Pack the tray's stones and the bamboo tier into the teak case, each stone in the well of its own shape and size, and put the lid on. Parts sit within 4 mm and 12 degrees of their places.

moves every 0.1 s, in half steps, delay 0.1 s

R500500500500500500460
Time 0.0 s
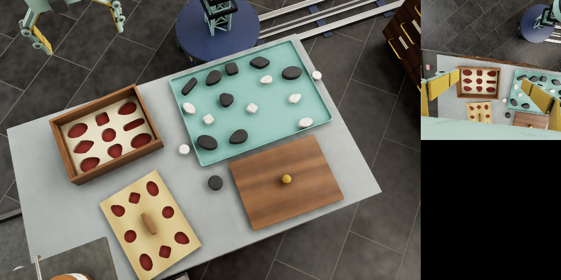C571 R414692385500600500593500536176e462557481

R502502500500500500460
R504504501500502500460
R515514501500508500460
R527526503500514500460
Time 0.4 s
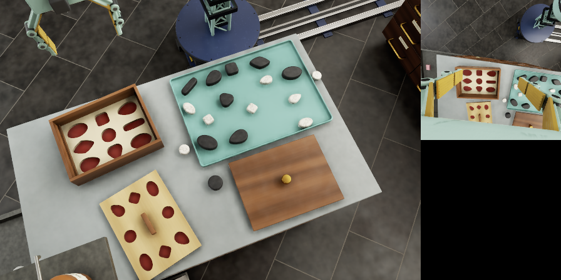C571 R415693385500600500594500535155e462557481

R545542503500520500460
R560554504500526500460
R571562506500530500460
R575568507500532500460
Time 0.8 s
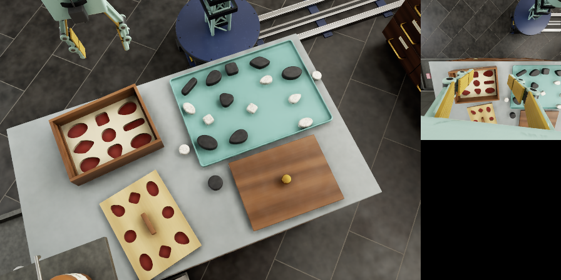C571 R425702386500600500598500519100e465557479

R577570509500534500460
R579570509500534498466
R579570507500536498500
R577570507498534498500
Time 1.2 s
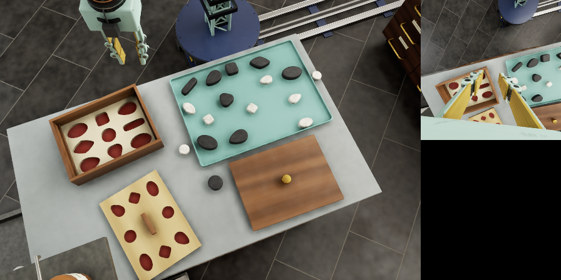C571 R441717388499600501600501494044e471558475

R577570507498534498500
R577568509500534498500
R579570507500534498500
R579572507500534498500
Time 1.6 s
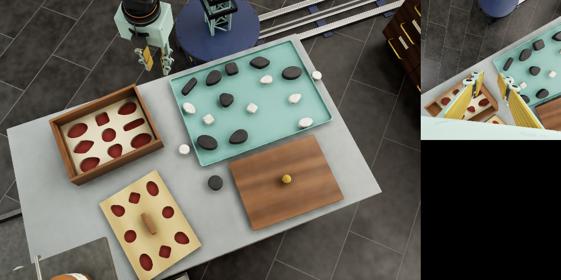C571 R459734389499600500594501466044e479562466

R573570508500534498500
R567568507499532496500
R554560505499528496500
R542546506498522498500
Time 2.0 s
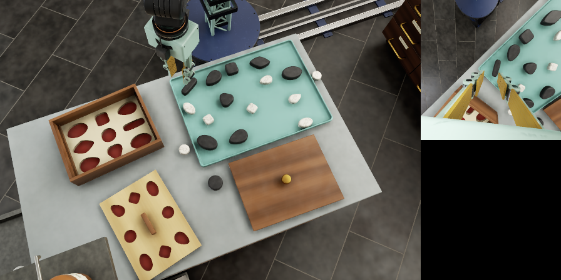C571 R473748391499600501584501445044e486568458

R525532503498514498500
R513518502500508498500
hold
R500502500
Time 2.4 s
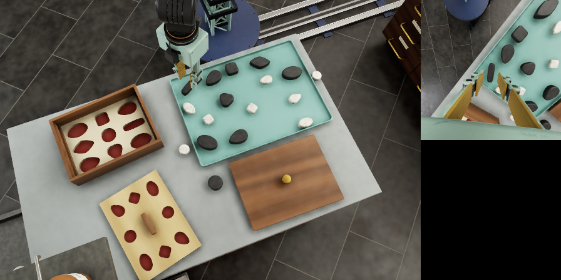C571 R476753391499600501579501439044e487570456

hold
hold
R500502500
R500506500
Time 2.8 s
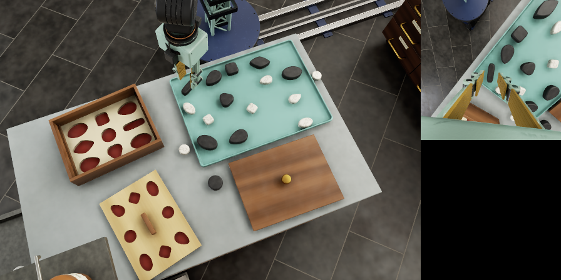C571 R476753391500600500579500439044e487570456

R500514500
R498528500
R498540500
R498540498498498500500
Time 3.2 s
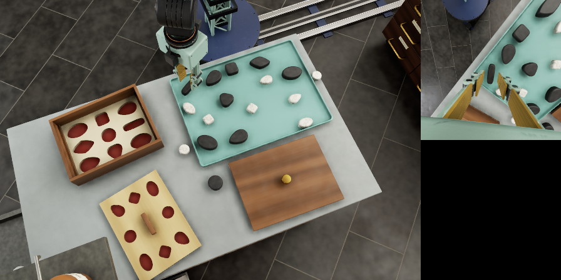C571 R476758391500600501579500439044e486573452

R500532500
R500518500
R500510500
hold
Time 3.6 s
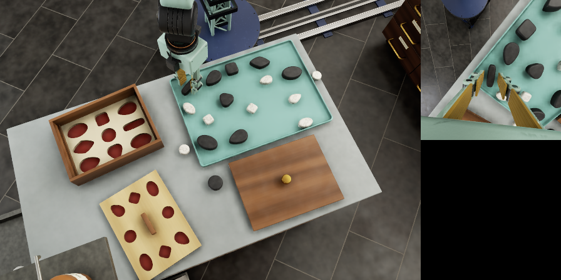C571 R476763391500600500580500440044e486576450

hold
hold
R500500500500500500474
hold
hold
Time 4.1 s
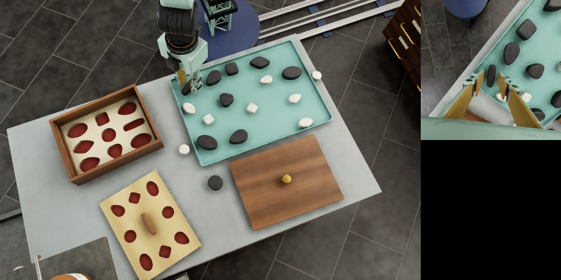C571 R476763391500600500580500440039e486576449

hold
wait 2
R500498500500500500494
R500496500
R500490500
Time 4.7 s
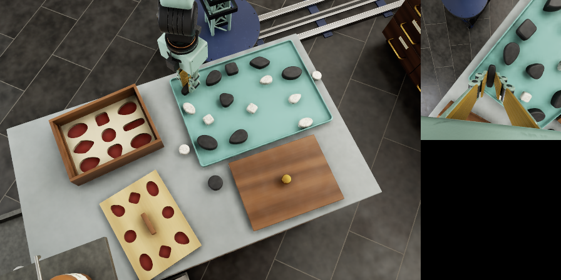C571 R476763391500600500580500440023e486576449

R500474500
R498456498
R491442494500504500500
R480438484502506500500
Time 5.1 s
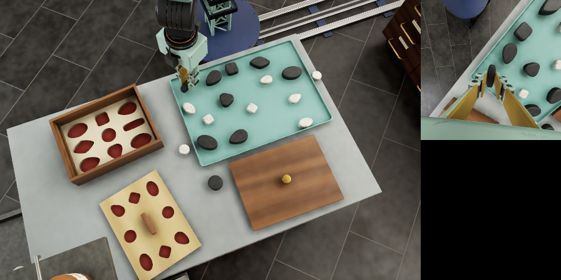C571 R476756391500600499580500440023e486573453

R464446471502510500500
R449458459502514500500
R432476446500520500500
R423486440500522500500
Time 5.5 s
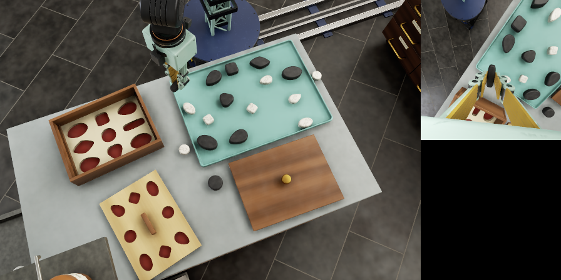C571 R467746384500600501574500433023e483569457

R418494435498522500500
R418496435498524502500
R416494435496524503500
R418496435496522503500
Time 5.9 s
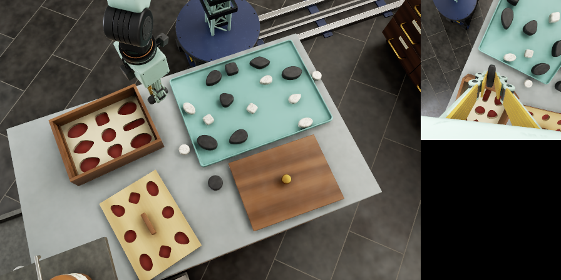C571 R448744369501600502560501420023e471578451

R420496438496522503500
R430500445496520503500
R442502456497518505500
R459504469496512503500
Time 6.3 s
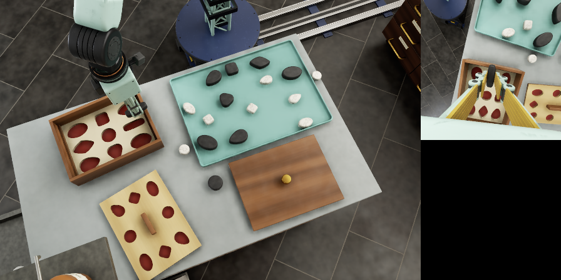C571 R434744358501600502548501412023e463587445

R478502480496508503500
R490502492
R498502498
hold
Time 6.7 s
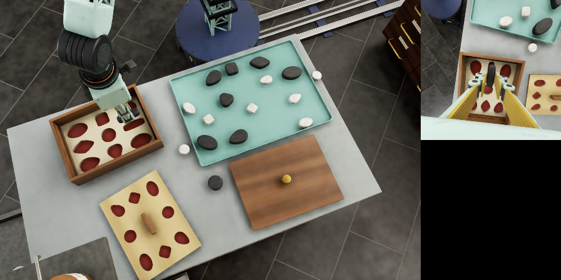C571 R430744356501600500544500410023e461589444

hold
R500506500
R500516500
R500536500
